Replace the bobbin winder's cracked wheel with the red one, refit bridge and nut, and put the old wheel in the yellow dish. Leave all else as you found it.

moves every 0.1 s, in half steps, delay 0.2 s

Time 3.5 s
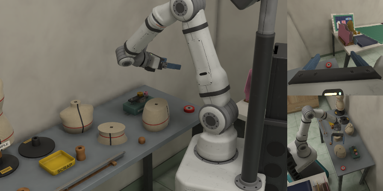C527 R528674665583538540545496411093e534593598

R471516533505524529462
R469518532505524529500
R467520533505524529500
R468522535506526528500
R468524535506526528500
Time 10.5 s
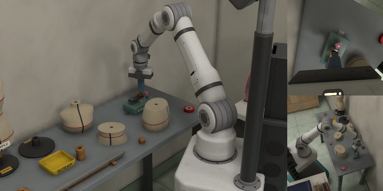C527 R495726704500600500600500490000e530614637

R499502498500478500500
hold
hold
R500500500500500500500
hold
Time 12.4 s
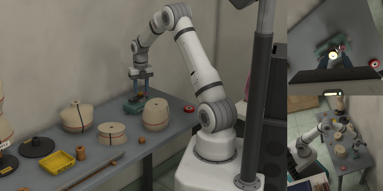C527 R495726704500600500597500525042e530614637

R497500499499598498500
R497500499500600500500
R499500498500600500500
R499498498502600499500
R497500499501600497500
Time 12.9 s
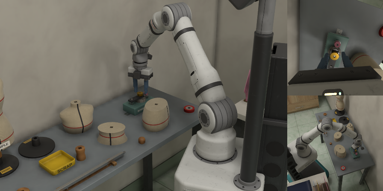C527 R494725703500600500581500441042e530614637

R497500499499600498500
R497500499500600500500
R499498498500600500500
R499498498500600500500
R499500498500600500500
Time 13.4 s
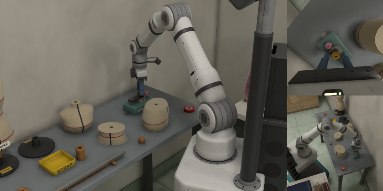C527 R494725703500600500499500400042e529614636

R499500498499598498500
R497498499501598497500
R497500499502600499500
R499500498500600500500
R500500500500600500500
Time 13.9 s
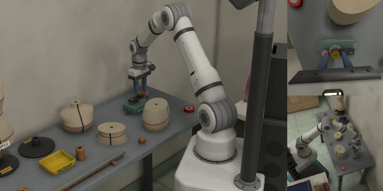C527 R493725703500600500414500449042e529613636

R498500501500600500500
R497498499500596500500
R499498498500566500500
R500500500500526500500
R500500500
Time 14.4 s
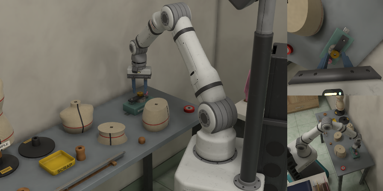C527 R493725703500600500404500527042e529613636

hold
hold
R500508500
R500516500
R502514499
R502506499
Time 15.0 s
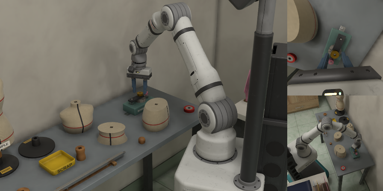C527 R493727703500600500405500532042e529614637

hold
hold
R500498500500500500460
R500498500500500500460
R500498500500500500460
R500500500500500500463
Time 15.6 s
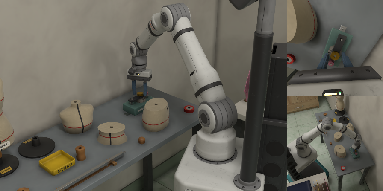C527 R493728702500600500405500532041e529614637

hold
hold
R500500500500498500500
R500500500500464500500
R500500500500418500500
R500500500500394500500
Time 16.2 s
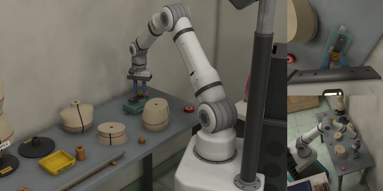C527 R493728702500600500404500528029e529614637

R500500500500390500500
R500500500498390501500
R500500500499390503500
R500500500499390503500
R500500500498390501500
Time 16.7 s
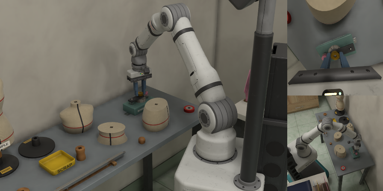C527 R493728702500600500430500428029e528614637

R500500500498388501500
R500500500498388501500
R500500500498390501500
R500500500498390501500
R500500500498390501500
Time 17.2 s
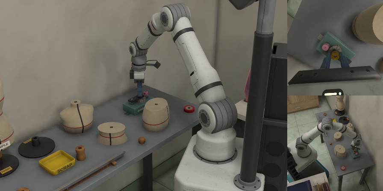C527 R493728702500600500517500402028e528614637

R500500500498390501500
R500500500498388501500
R500500500500388500500
R500500500500390500500
R500500500499392503500
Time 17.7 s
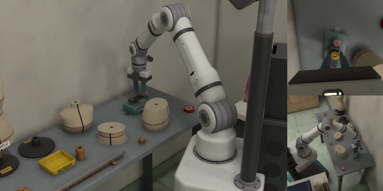C527 R493727702500600500594500465028e528614637

R500500500499426503500
R500500500500472500500
R500500500500494500500
hold
hold
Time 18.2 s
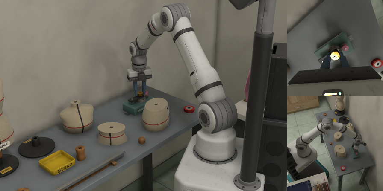C527 R493727702500600500596500528028e528614637

R500500500500502500510
R500500500500502500509
hold
hold
R500500500500502500500
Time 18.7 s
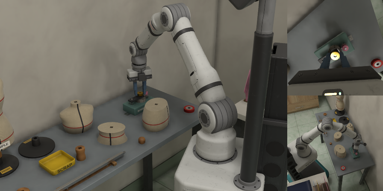C527 R493728702500600500596500528037e528614637

R500500500500536500500
R500500500500582500500
R500500500500606500500
R500500500502610499500
R500500500501610497500
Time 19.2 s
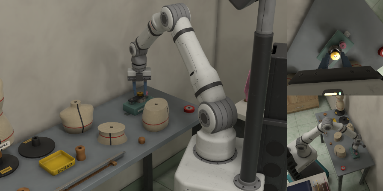C527 R493728702500600500598500478037e529614637

R500498500499610498500
R500500500500610500500
R500500500502610499500
R500498500500610500500
R500498500500612500500
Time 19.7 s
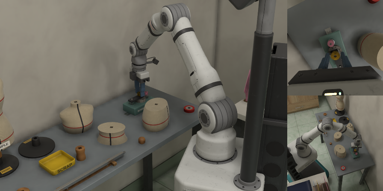C527 R493728702500600500531500405037e528614637

R502500499499612498500
R500500500499610498500
R500500500500610500500
R500500500502610499500
R500500500501610497500
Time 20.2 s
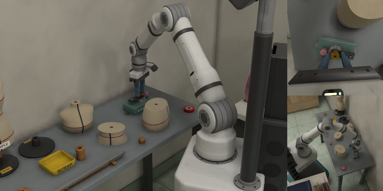C527 R493728703500600500433500426037e529614637

R500500500499610498500
R500500500500610500500
R500498500500612500500
R500498500500612500500
R500500500502610499500
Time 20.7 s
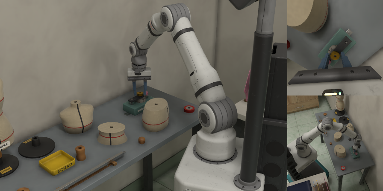C527 R493728702500600500402500521037e528614637

R500500500502610499500
R500500500500610500500
R500500500500610500500
R500500500499610498500
R500500500499610498500
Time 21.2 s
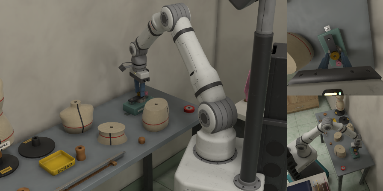C527 R493728703500600500469500595037e528614637

R500500500502612499500
R500498500502612499500
R500498500500608500500
R500500500500572500500
R502500499500528500500
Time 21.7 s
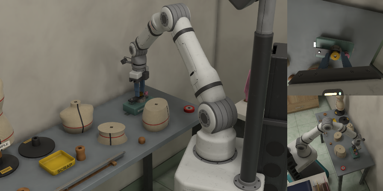C527 R493727703500600500566500575037e528614637

hold
R500500500
R500500500500500500463
hold
hold
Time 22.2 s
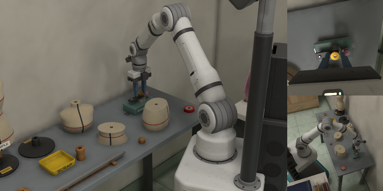C527 R493728703500600500575500566035e529614637

hold
R500500500500496500500
R500500500500462500500
R500500500500418500500
R500500500500396500500
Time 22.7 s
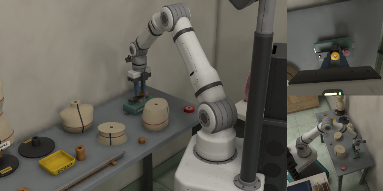C527 R493728703500600500567500574027e528614637

R500500500500390500500
R500500500498390501500
R500500500498390501500
R500500500499390503500
R500500500498390501500
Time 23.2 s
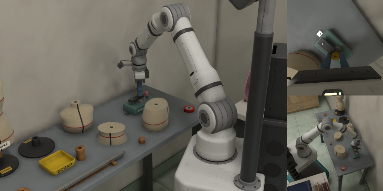C527 R493728702500600500472500596027e528614637

R500500500498388501500
R500500500498388501500
R500500500498390501500
R500500500498390501500
R498500501498390501500
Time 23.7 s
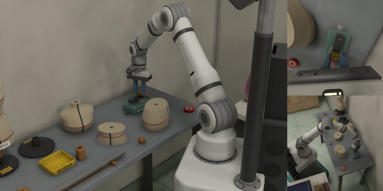C527 R493728702500600500401500514027e528614637

R498500501498390501500
R498500501498388501500
R498500501499388503500
R498500501499390503500
R498500501498390501500
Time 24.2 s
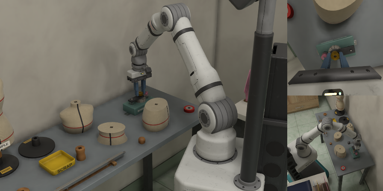C527 R493727702500600500431501428027e528614637

R498500501498388501500
R498500501498388501500
R498500501496390502500
R498500501496390502500
R498500501498390501500
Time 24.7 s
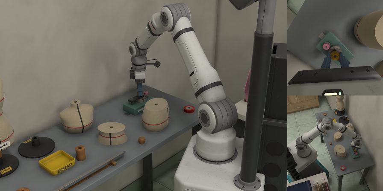C527 R493727702501600501527500404027e528614637

R498500501498390501500
R498498501498388501500
R497498499498388501500
R499498498498390501500
R499498498498392501500
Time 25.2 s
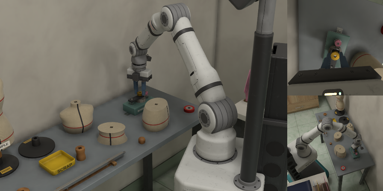C527 R493727703501600501597500475027e528614637

R500500500498426501500
R500500500498470501500
hold
hold
R500500500498502501510
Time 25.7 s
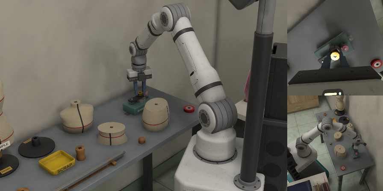C527 R493727703501600501596499529027e528614637

hold
hold
hold
R499498498500502500500
R500498500500536500500
R500500500500582500500
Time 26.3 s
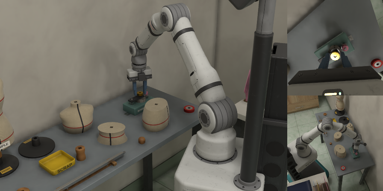C527 R493727703500600500596500528037e528614637

R500500500500606500500
R500500500502610499500
R500498500501610497500
R500500500499610498500
R500500500500610500500
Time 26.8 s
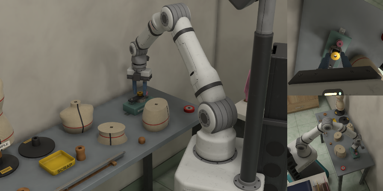C527 R493727703500600500586500449037e528614637

R500500500502610499500
R500498500500610500500
R500500500500612500500
R502500499499612498500
R499500498499610498500
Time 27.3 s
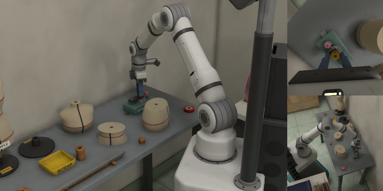C527 R493727703500600500489500401037e529614637

R500500500500610500500
R500500500502610499500
R500498500499610498500
R500500500499610498500
R500500500500612500500
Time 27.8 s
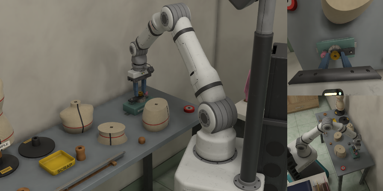C527 R493727702500600500413500450037e528614637

R500500500502612499500
R500498500502610499500
R500500500500610500500
R500500500500610500500
R500500500499610498500
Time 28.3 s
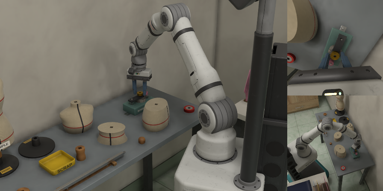C527 R493727703500600500413500550037e528614637

R500500500499610498500
R500500500502610499500
R500498500502610499500
R500498500500608500500
R500500500500574500500
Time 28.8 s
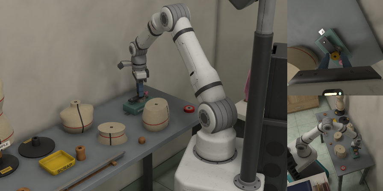C527 R493727703500600500499500600037e528614637

R502500499500530500500
hold
hold
R500500500500498500463
hold
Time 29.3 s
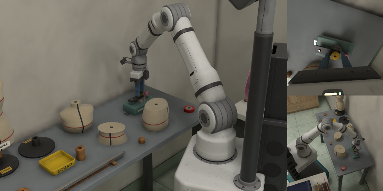C527 R493727702500600500542500591037e529614637

hold
hold
hold
hold
R500500500500498500500
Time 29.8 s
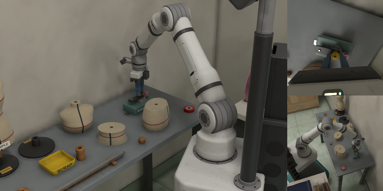C527 R493727702500600500541500591027e529614637

R500500500500464500500
R500500500500418500500
R500500500500394500500
R500500500500390500500
R500500500499390503500
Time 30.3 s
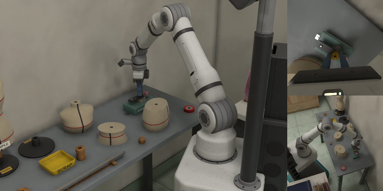C527 R493727702500600500492500600027e528614637

R500500500499390503500
R500500500498390501500
R500500500500390500500
R500500500500390500500
R500500500498388501500
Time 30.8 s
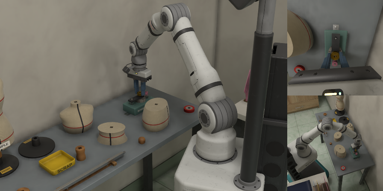C527 R493727702500600500410500544027e529614637

R498500501499388503500
R498500501498390501500
R498500501498390501500
R498500501499390503500
R498500501499390503500
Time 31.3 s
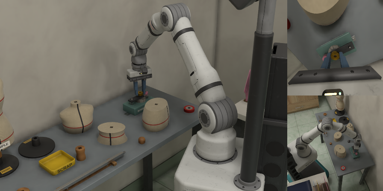C527 R493727702501600500417500444027e528614637

R498500501499388503500
R498500501499388503500
R498500501499390503500
R498500501499390503500
R498500501499390503500
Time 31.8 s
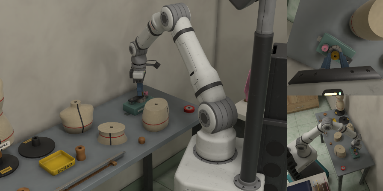C527 R493727702501600501507500400027e528614637

R498500501498388501500
R498500501498388501500
R498500501498390501500
R498500501498390501500
R500500500498390501500
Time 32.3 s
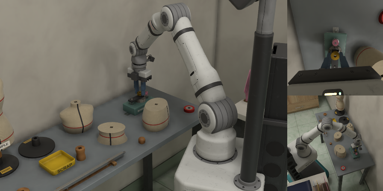C527 R493727703500600501590500456027e528614637

R500500500498392501500
R500500500498426501500
R500500500498470501500
hold
hold
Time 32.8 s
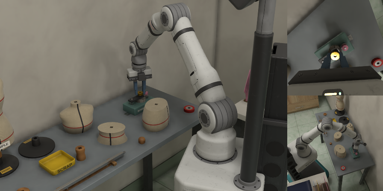C527 R493727703500600500596500529027e529614637

R500500500500500500510
hold
hold
hold
R500500500498504501500
R500500500500538500500
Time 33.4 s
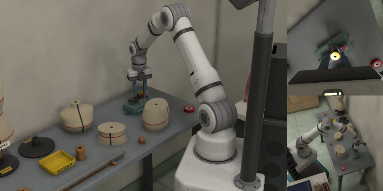C527 R493727703500600500596500529037e529614637

R500500500500582500500
R499498498500604500500
R500498500499610498500
R500500500501610497500
R500500500502610499500
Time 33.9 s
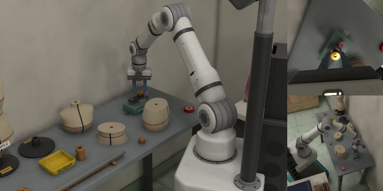C527 R493727702500600500595500469037e529614637

R500500500500612500500
R500500500500612500500
R500500500499610498500
R500498500499610498500
R500500500499610498500
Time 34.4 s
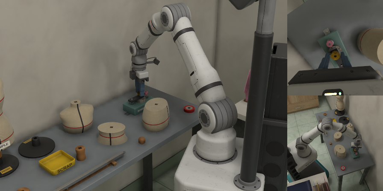C527 R493727703500600500520500402037e529614637

R500500500502610499500
R500500500502610499500
R500498500500610500500
R500500500500612500500
R502500499499612498500
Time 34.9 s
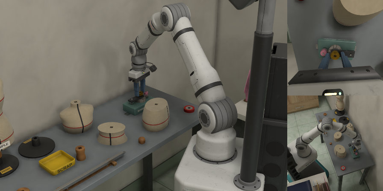C527 R493727703500600500426500433037e529614637

R502500499499610498500
R500500500500610500500
R500498500502610499500
R500498500502610499500
R500500500500610500500
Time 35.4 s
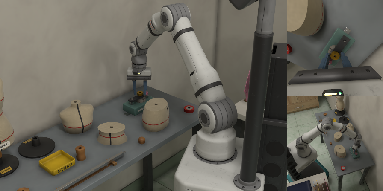C527 R493727703500600500405500531037e529614637

R500500500500612500500
R500500500499612498500
R500500500499610498500
R500500500502610499500
R500498500502608499500
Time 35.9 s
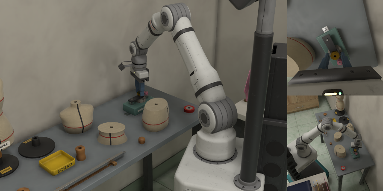C527 R493727702500600500479500598037e528614637

R499498498500572500500
R500500500500528500500
R500500500500506500500
R500500500
R500500500500500500463
